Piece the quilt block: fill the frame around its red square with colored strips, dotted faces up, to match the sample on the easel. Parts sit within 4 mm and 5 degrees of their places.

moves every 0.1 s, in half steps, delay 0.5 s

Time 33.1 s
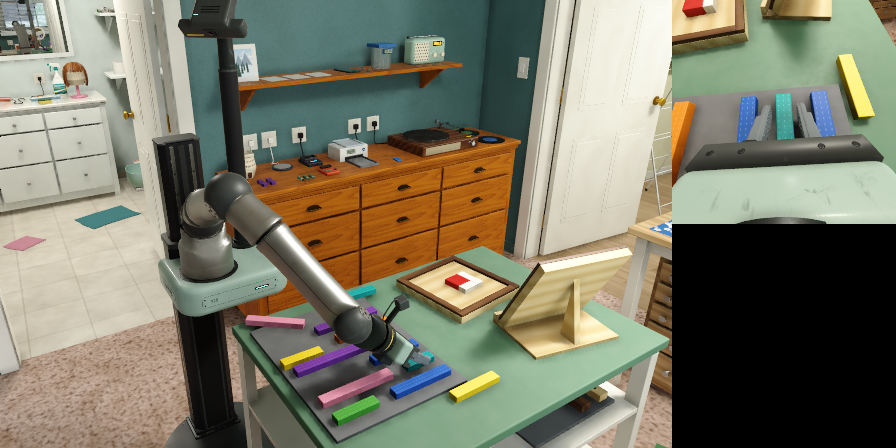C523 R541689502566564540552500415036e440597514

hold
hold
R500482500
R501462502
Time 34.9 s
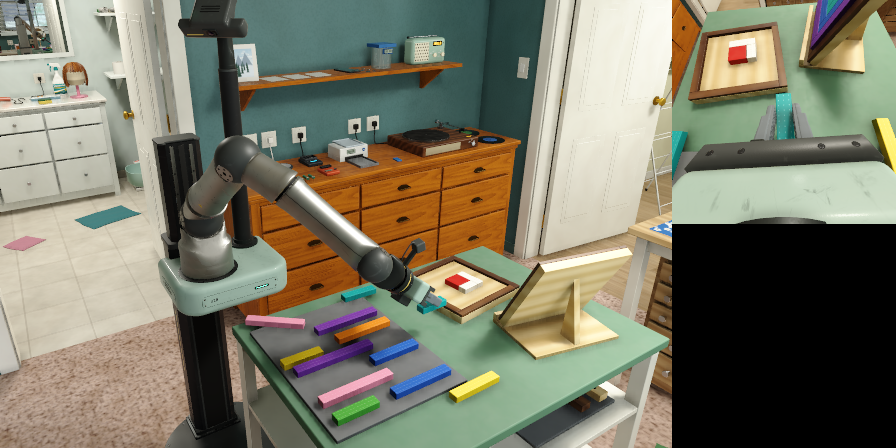C523 R553671535564564543556499417023e445581528

R534504593500496500500e538506532
R535506595e541508535
R535508595500498500500e542510536
R533514591500498500500
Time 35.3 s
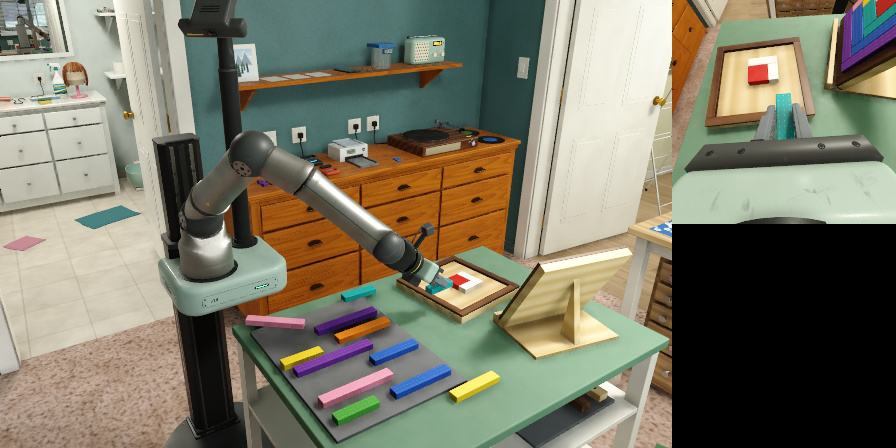C523 R561670556563564544558500418023e452580534

R528522573500498500500
R521528552
R511530528
R503528510
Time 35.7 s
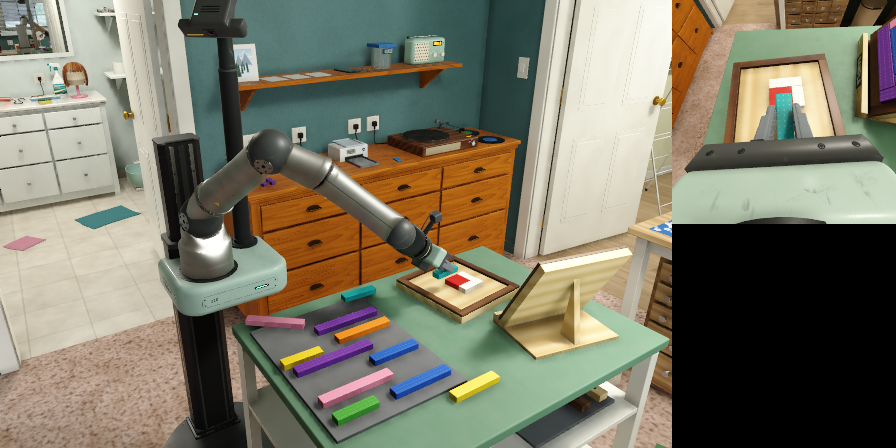C523 R569671578561564546560500420023e460581542

R501518502
R500510500
hold
hold
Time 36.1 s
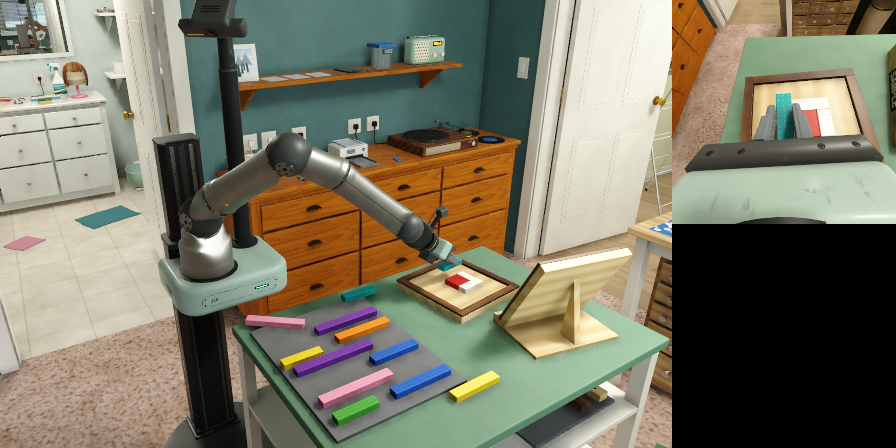C523 R575676594561564547561500421023e469585548

hold
hold
hold
hold
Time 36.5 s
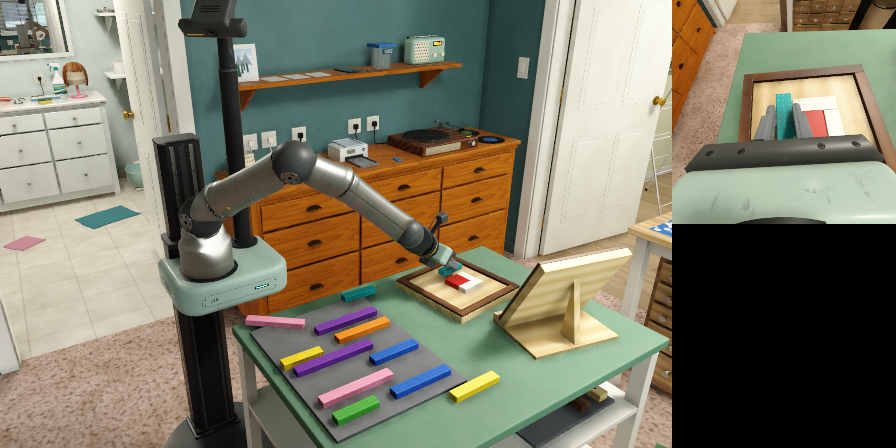C523 R576681596561564547561500421023e471589547

R500502500
R500506500
R502508499
R502510499
R502510499
R499508498
R499508498
R500508500
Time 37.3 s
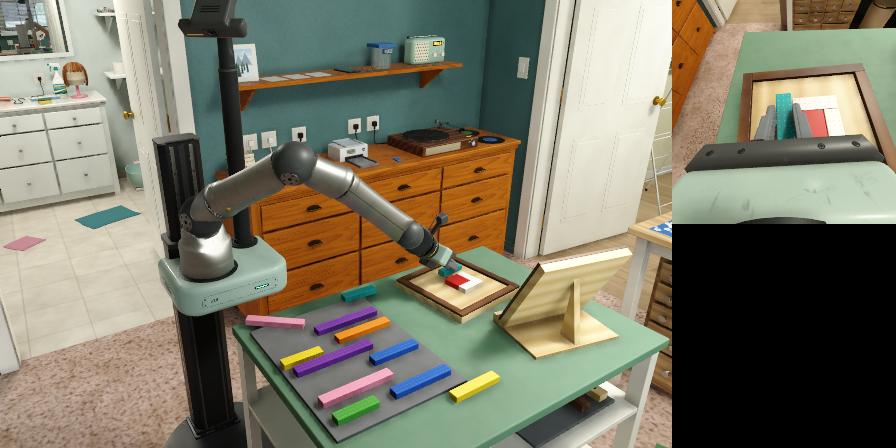C523 R576681596561564547561500421023e471589546

hold
R500500500500500500517
R500500500
hold
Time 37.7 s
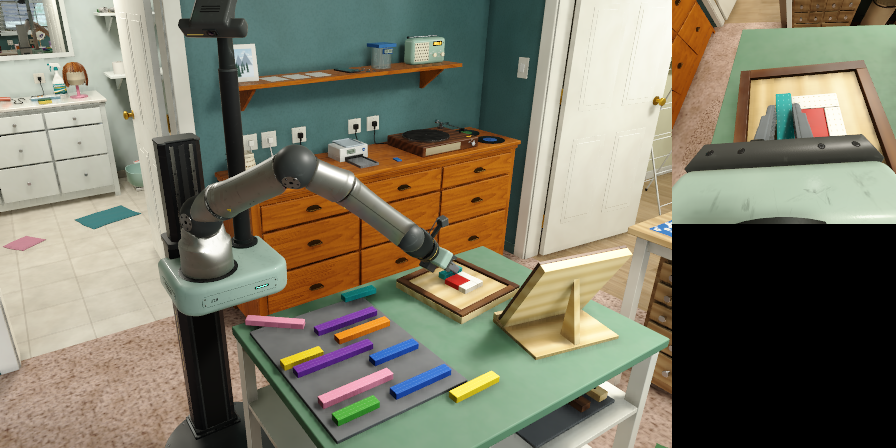C523 R576683595561564547561500421023e472591545

hold
hold
hold
R494482497
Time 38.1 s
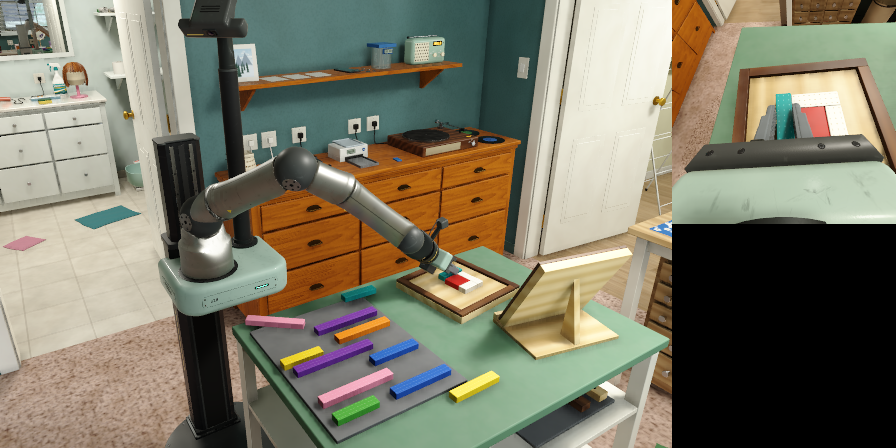C523 R576684595561564547561500421031e472592545

R482466492500500500503
R457460484500502500500
R434466479498504501500
R412474472498506501500
R399484472499508503500
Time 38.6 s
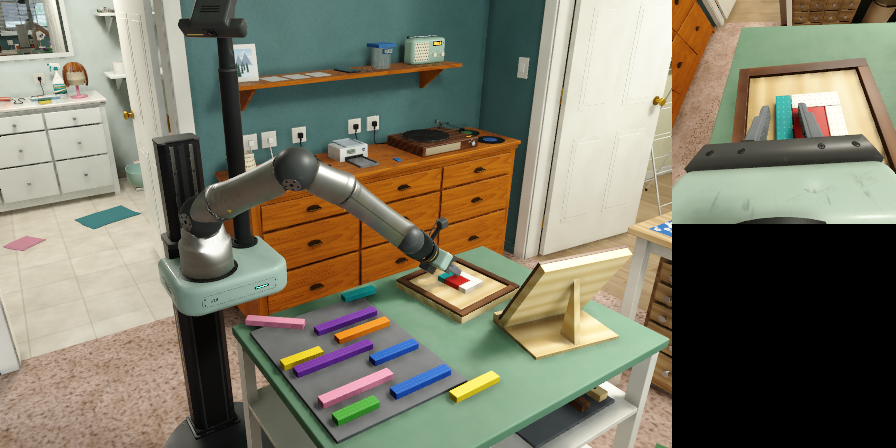C523 R576684595561564547561500421040e472592545

R394490471499508503500
R395492473499508503503
R395494473499508503500
R395498473499506503500
